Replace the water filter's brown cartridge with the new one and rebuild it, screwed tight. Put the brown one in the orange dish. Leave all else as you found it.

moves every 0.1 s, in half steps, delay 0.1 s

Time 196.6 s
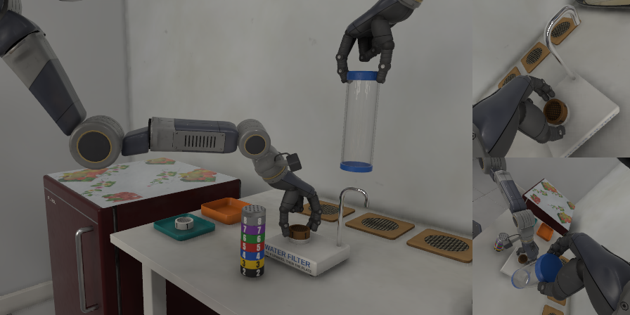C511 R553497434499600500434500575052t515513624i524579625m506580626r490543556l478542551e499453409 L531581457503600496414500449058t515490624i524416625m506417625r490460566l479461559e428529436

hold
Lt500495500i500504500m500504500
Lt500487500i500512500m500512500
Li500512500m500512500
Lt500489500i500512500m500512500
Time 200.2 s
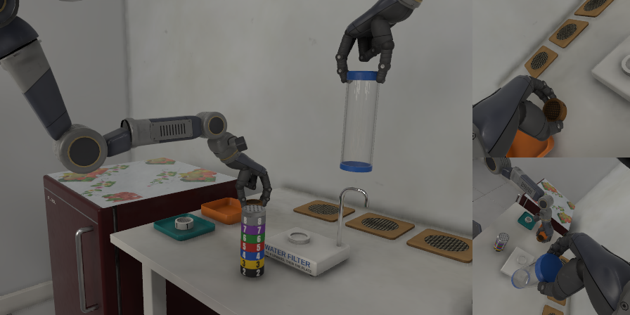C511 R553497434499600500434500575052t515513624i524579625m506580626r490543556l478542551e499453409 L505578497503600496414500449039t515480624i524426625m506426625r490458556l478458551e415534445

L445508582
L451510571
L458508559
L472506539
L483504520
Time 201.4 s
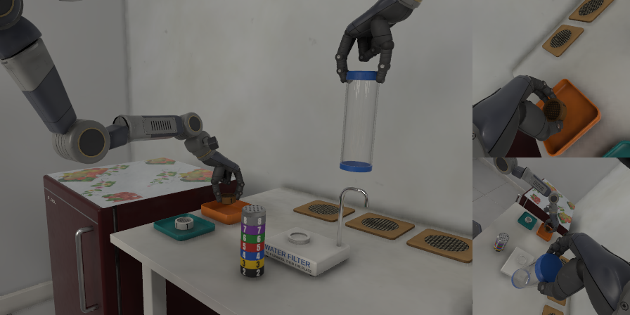C511 R553497434499600499434500575052t515513624i525579625m506580626r490543556l478542551e499453409 L489582521503600496414500449039t515480624i524426625m506426625r490458556l478458551e412531454

L498514499
L498522499
L498528499
L499528497
L499520497
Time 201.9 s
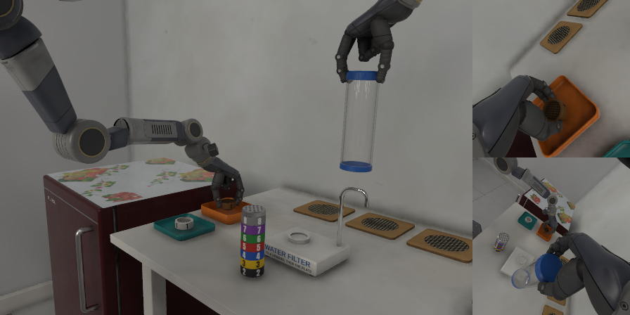C511 R553497434499600499434500575052t515513624i525579625m506580626r490543556l478542551e499453409 L489588521503600496414500449039t515480624i524426625m506426625r490458556l478458551e413531454

L498512499
L497506498t502466489i498518496m500518494r500499500
Lt500488498i499506499m500506499
Lt500501500i500499500m500499500r500501500
Lt500502500i500498500m500498500r500501500
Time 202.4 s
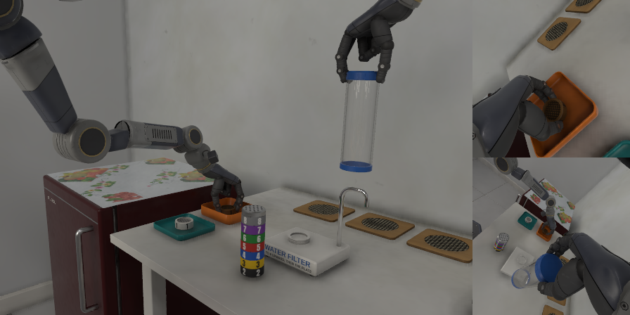C511 R552497434499600499434500575052t515513624i525579625m506580626r490543556l478542551e499453409 L489590521503600496414500449041t515481625i524426625m506425626r490457556l478458551e413531454

Lt500502500i500497500m500497500
Lt500503500i500496500m500496500
Lt500509500i500491500m500491500r500500503l500502504
Lt500507500i500493500m501494500r500501504l500501503
Lt500504500i500498500m501498500r500501508l501502506
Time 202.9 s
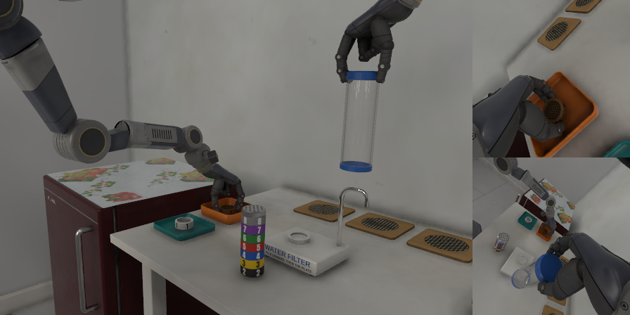C511 R553497434499600499434500575052t515513624i525579625m506580626r490543556l478542551e499453409 L489591521503600496414500449055t515488625i524418626m506418626r490459558l478459553e413531454

Lt500499500l500500503
Ll500500503
Lr500500502l500500502
Lr500500502
hold
Ll500500501
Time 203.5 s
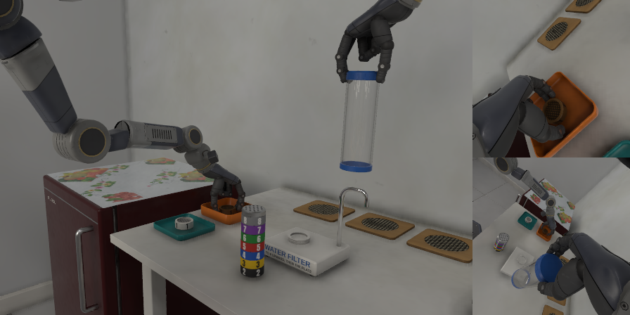C511 R553497434499600499434500575052t515513624i525579625m506580626r490543556l478542551e499453409 L489591521503600496414500449056t515488625i524418626m506418626r490460566l478460558e413531454

L498496499
L499490497l500501501
L499480497
L493468491
L485460486t500503500i500497500m500497500
L472462472
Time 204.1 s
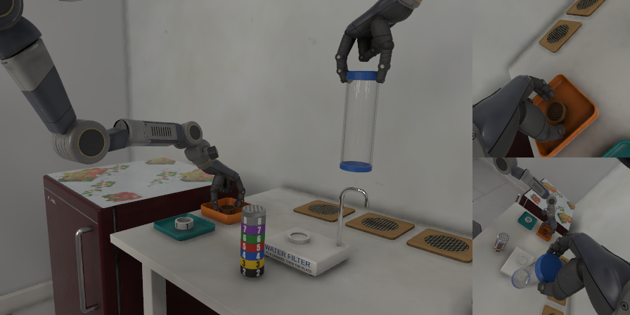C511 R553497434499600499434500575052t515513624i525579625m506580626r490543556l478542551e499453409 L489585520503600496414500449056t515488625i524418626m506418626r490460566l478461560e411533453

L455468458
L441480442
L432492434
L429500431
L432504434497500501500
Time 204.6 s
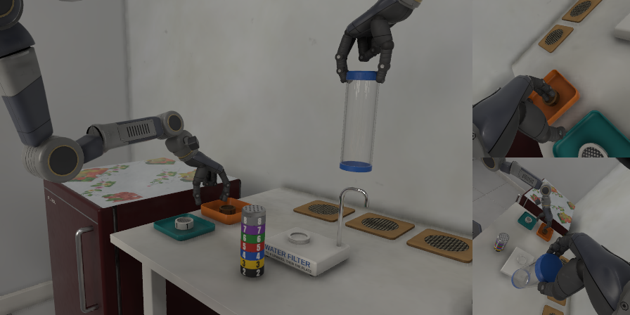C511 R552497434499600499434500575052t515513624i525579625m506580626r490543556l478542551e499453409 L476580508503600497414501449061t515491625i524415626m507415626r490460566l478461560e401539441

L444510446
L457514459
L471512474
L483508485
L492504493
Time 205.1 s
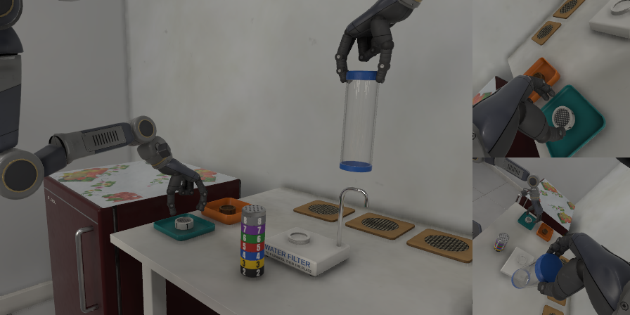C511 R552497434499600500434500575052t515513624i525579625m506580626r490543556l478542551e499454408 L462582495503600496414500449061t515491625i524415626m507415626r490460566l478461560e388543427

hold
hold
L498504499t500497500i500501500m500502500
L497510498t500490499i499505500m500505499r500500498l501499498
L495520497t500496500i500502500m500502499r500500499l501500500
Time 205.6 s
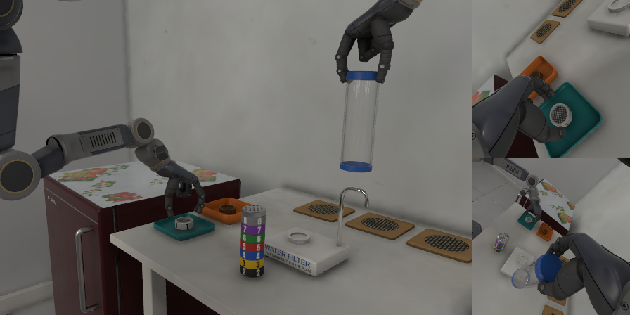C511 R553497434499600499434500575052t515513624i525579625m506580626r490543556l478542551e499454409 L462584495503600495414500449057t515488625i524416626m506417626r490460566l478461559e388543427

L494526499t500501500r499500500
L496526500t500505500m500498500r500500501
L498520499i500499500
L498514499
L498508499
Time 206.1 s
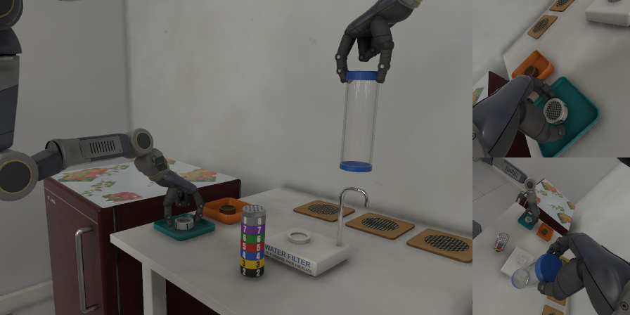C511 R552497434499600499434500575052t515513624i525579625m506580626r490543556l478542551e499453408 L461590495503600495414500449058t515489624i524417626m507417625r490460566l479461559e387543426

hold
hold
Rt504538490i497480496 Lt500495500i500504500m500504500
Lt500487500i500512500m500512500
hold
Rt503539489i498479496 Lt500489500i500512500m500512500
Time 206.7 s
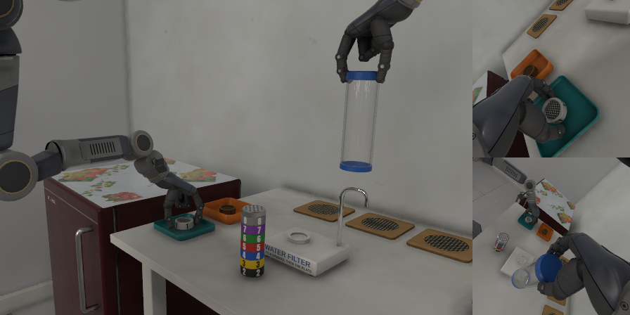C511 R552497434499600499434500575052t516513625i524579625m506580625r490543556l478542551e499453408 L461591495503600495414500449044t515483624i524424626m507423625r490460566l479461559e387543426

Lt501493499i499503499m500502499
Rt503540488 Lt502473493i498511497m499510496r500500497l500499498
Lt505456483i497519494m499517492l500500497
Lt505453480i498523493m499521491l501500497
L499498497t505453480i497527492m500524491r500500497l501500497
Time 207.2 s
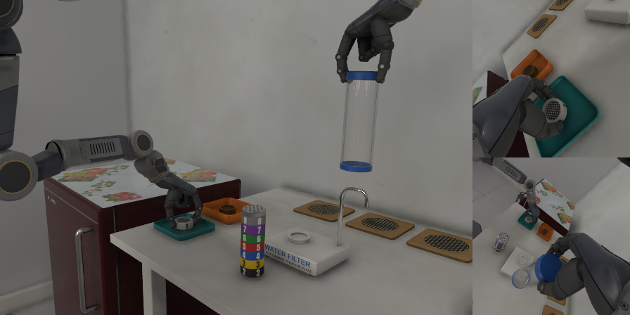C511 R552497434499600499434500575052t516513624i524579625m506580625r490543556l478542551e499454408 L461591495503600495414500449040t515480624i524425625m506425625r490460564l479461557e387543426

L499492497m500525491
L501482498r500500497l500500498
L507472495t506453479r500500497l500500498
L522466490500498500500
L544468480500496500500t506454479i497526492m499524491r499500497l500499498
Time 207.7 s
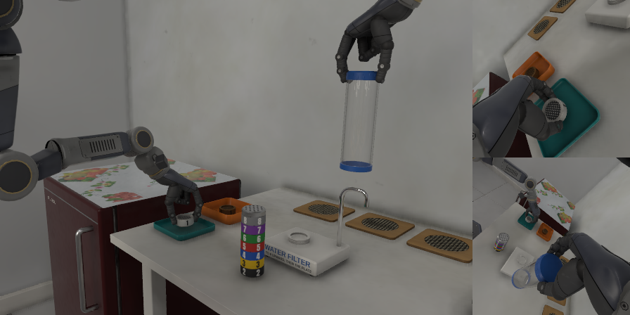C511 R552497434499600499434500575052t516513624i524579625m506580625r490543556l478542551e499453408 L463587494503600495414500449039t515480625i524426625m507426625r491460560l479461554e388543427

L566474471500496500500
Rt502540488m501480494 L578480467500496500500
L584484463500494500500t505454480r500499499l500499499
L587484463501494498500
L585482462501494498500
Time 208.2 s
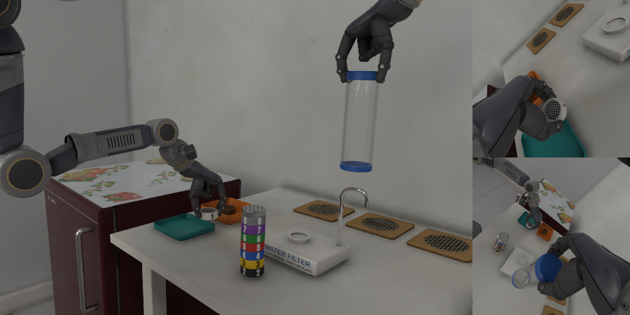C511 R553497434499600499434500575052t516513624i524579625m507580625r490543556l478542551e499453408 L480581487502600495416499445039t515480624i524426625m506426625r490460558l478460552e393542432

L585482462500494500500r500499499l500499499
L585484462500496500500
Rt503539489 L583486461501496498500t505455481i497525493m499523492r500499499
L581488457501496498500
L578490451
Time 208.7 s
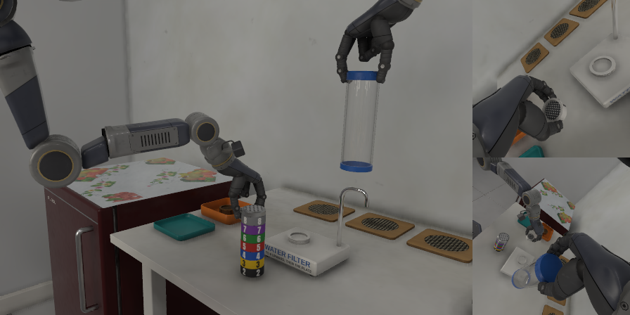C511 R553497434499600499434500575052t515513624i524579625m507580625r490543556l478542551e499453409 L507577475503600496419500441039t515480624i524426625m506426625r490458556l478458551e411537438

L575494444500498500500
L569498441t505456482r499499500
L566498443
L552504454
L535508467
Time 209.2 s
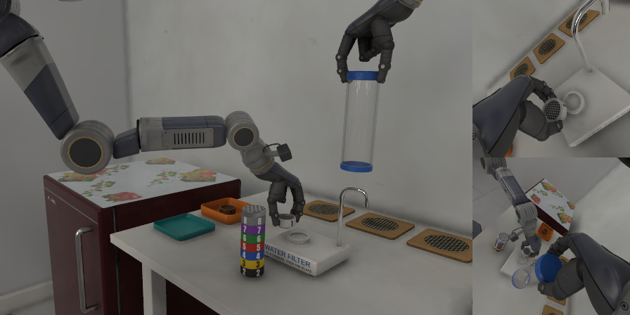C511 R553497434499600500434500575052t515513624i524579625m507580625r490543556l478542551e499453409 L525577462502600496420499440039t515480624i524426625m506426625r490458556l478458551e424531438

L517508482
L506504494t505457483i497524493m500522492
L498504499
L496500500
Lt505457482
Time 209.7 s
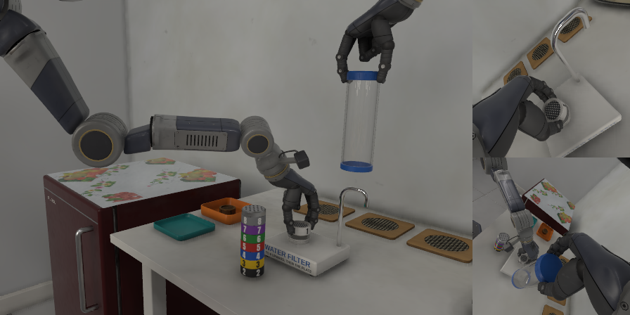C511 R553497434499600500434500575052t515513624i524579625m507580625r490543556l478542551e499453409 L531579457503600496420500440039t515480624i523426625m506426625r489457556l478458551e429528437

hold
hold
hold
L496502500
L496504500500504500500
L496506500500508500500
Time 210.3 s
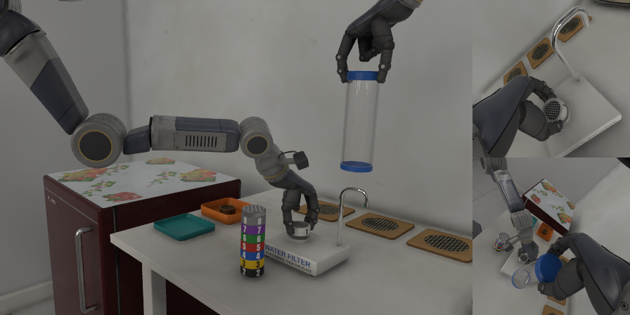C511 R553497434499600500434500575052t515513624i524579625m507580625r490543556l478542551e499453409 L530580457503600496419500441039t515480624i523426625m506426625r489457556l478458551e429528437

L497506498501512498500
L496506500501516498500
L497506501500518500500
Rt504539489m499480495 L496510500500520500500t504456481i498525492m500523491
L494514499500524500500
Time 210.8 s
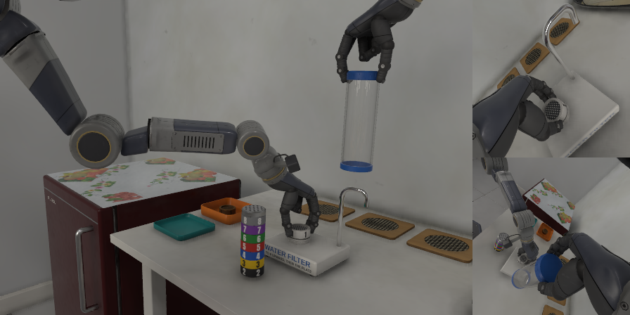C511 R553497434499600500434500575052t515513624i524579625m507580625r490543556l478542551e499453409 L531581457503600496412500452039t515480624i523426625m506426625r489457556l478458551e427529438

L495518497499528502500
L495520497499530502500
L493522496499530502500
L493524496499522502500t504454480
L492522493501512503500t503453480i496525493
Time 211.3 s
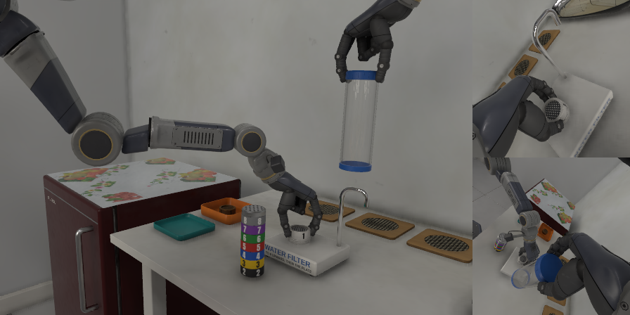C511 R552497434500600500434500575052t516513624i524579625m507580626r490543556l478542551e499453409 L531582457503600495403501475039t517480624i525426625m507426625r489457556l478458551e427528441

L492514493501502503500t504453479m499523491
L493504496499496502500
L493500496499494502500i498526492
L493496496
L495496497500498500500
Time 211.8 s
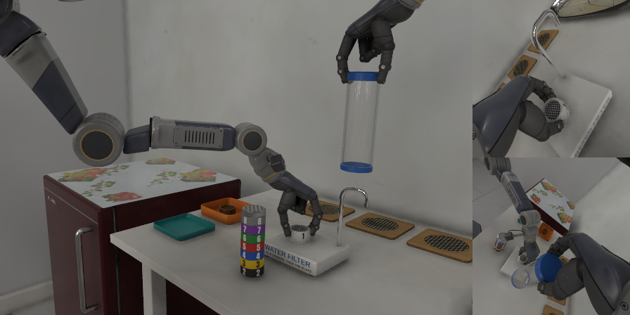C511 R553497434499600499434500575052t516513624i524579625m507580626r490543556l478542551e499454408 L531581457501600495403500474039t516480624i525426625m506426625r489457556l478458551e427529441

L496496495
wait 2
L496498495t503464488i497520495m499518494
L496500495t501487498i499507499m500506499
Lt500501500i500499500m500499500
Lt500502500i500498500m500498500
Lt500503500i500497500m500497500
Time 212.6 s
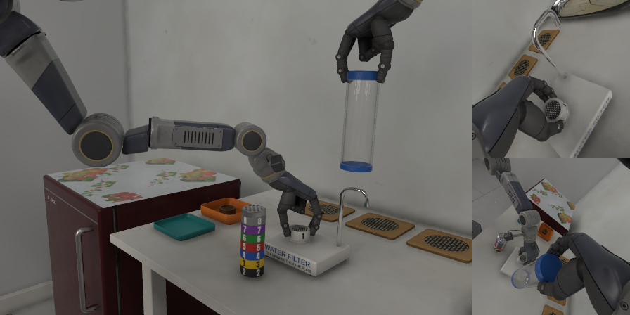C511 R553497434499600500434500575052t516513624i524579625m507580626r490543556l478542551e499453409 L530581457502600496404501474043t516481624i525424626m506424625r489457556l478458551e427529441

Lt501504500i500497500m500497500
Lt500511500i499489500m500489500r500501502l501502504
Lt499509500i499491500m500488500r500502506l500501503
Lt499506500i499496500m500492500r500501504l501502506
Lt499501500m500501500
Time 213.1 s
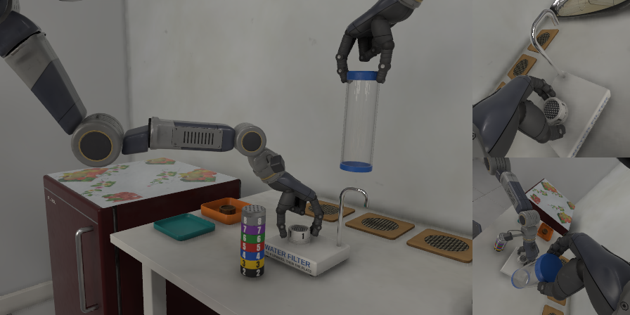C511 R553497434499600500434500575052t516513624i524579625m507580626r490543556l478542551e499453409 L530582457501600495403500474061t516490624i525415626m506414625r490459559l478460553e427529441

L499490502500496500500i499502500m500504500r500500502l500500503
L497484501500492500500t500499500m500504500l500500502
L495474501499486497500t500499500r500500502
L490468501496482495500t500501500i500498500m500499500r500500502l501501502
L480468502490478494500r500500502l501500501
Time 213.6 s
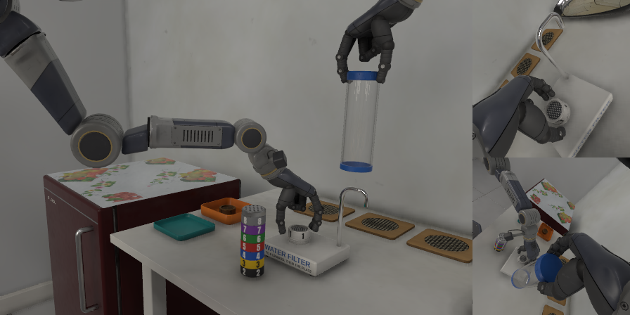C511 R553497434499600500434500575052t516513624i524579625m507580626r490543556l478542551e499453409 L530578457503600495406501466061t515491624i524416626m506415625r490459563l478461558e425530440

L471478502484478491500r500500502l501500501
L464488502480480486500
L458496501476480486500
L455498501474480485500r500501501
L455498501475482483500
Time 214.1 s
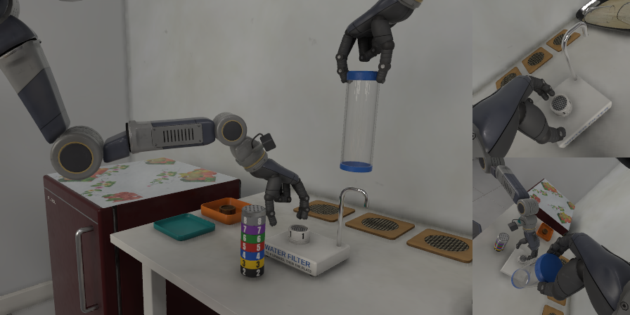C511 R553497434499600500434500575052t516513624i524579625m507580626r490543556l478542551e499453409 L522573457516596479415503448063t515492624i524414626m506414625r490459565l479461559e413537436

L453500500475482483500
L453502500476482486500
L451506492479486488500
L449512484484488488500
L443524474488492493500
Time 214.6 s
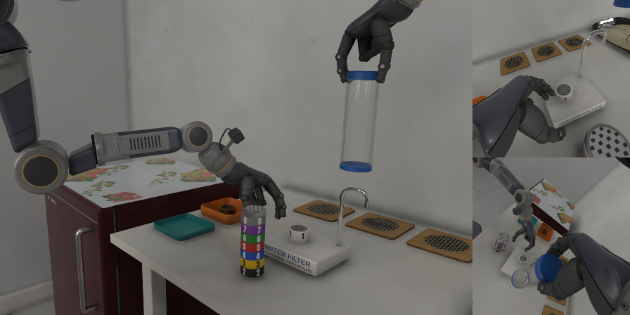C511 R553497434499600500434500575052t516513624i524579625m507580626r490543556l478542551e499453409 L510574456534586463425501434064t515492624i524414626m506414625r490460566l479461559e397542430

L442532464
L450538459498500499500
L459540460
L474538466
L488532472
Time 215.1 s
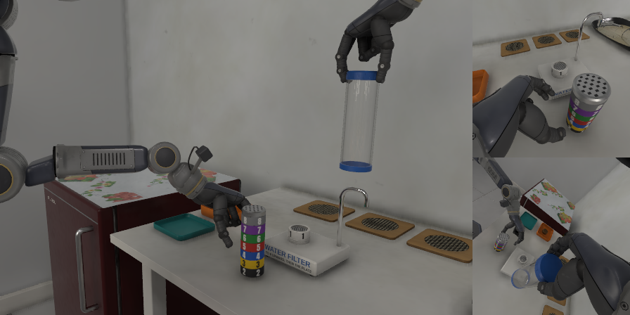C511 R552497434499600500434500575052t516513624i524579625m507580626r490543556l478542551e499453408 L497583447537584460427500432064t515492624i524414626m506414625r490460566l479461559e384543424

L497522482500500500500
L501512491
L500506496
L499500497
hold
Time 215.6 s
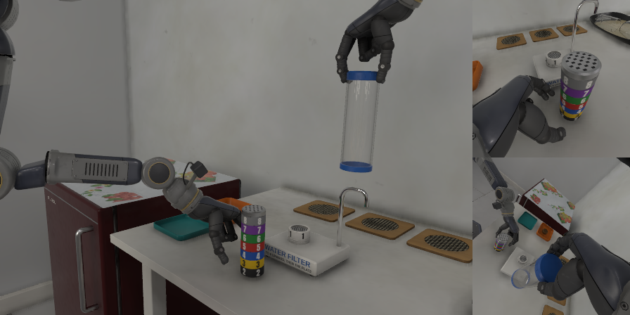C511 R553497434499600500434500575052t516513624i524579625m507580626r490543556l478542551e499454408 L496588443537584460427500432064t515492624i524414626m506414625r490460566l479461559e382543424

hold
L502500497t500498500i500502500m500502500
L504502493t500494500m500503500
L510504487t500499500m500501500
L515506483
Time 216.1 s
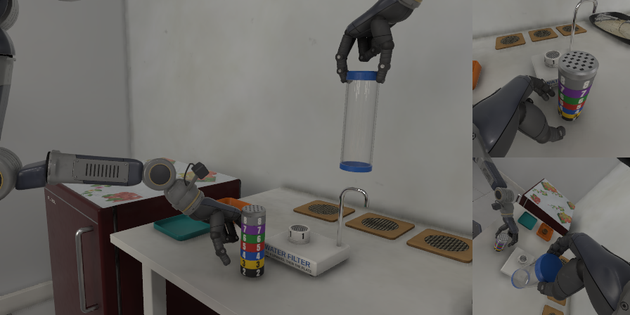C511 R553497434499600500434500575052t516513624i524579625m507580626r490543556l478542551e499454408 L498589441537584460427500432058t515489624i524415626m506416625r490460566l479461559e383543424

L518508481t500502500
L517510480
L515506483
L511504485
L506504490
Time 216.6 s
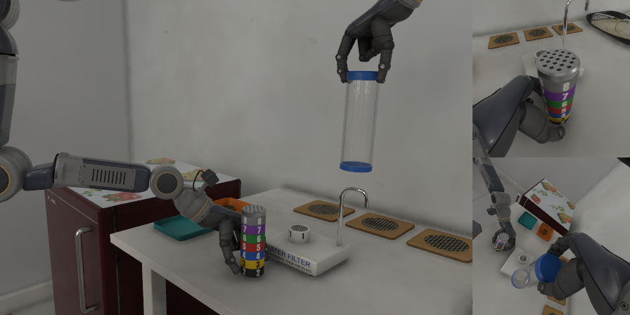C511 R553497434499600500434500575052t516513624i524579625m507580626r490543556l478542551e499454408 L502591437537584460427500432060t515491624i524416626m506415625r490460566l479461559e386543425

L503502495
hold
hold
Lt500496500i500503500m500504500
Lt500495500i500504500m500505500
Lt500495500i500504500m500505500
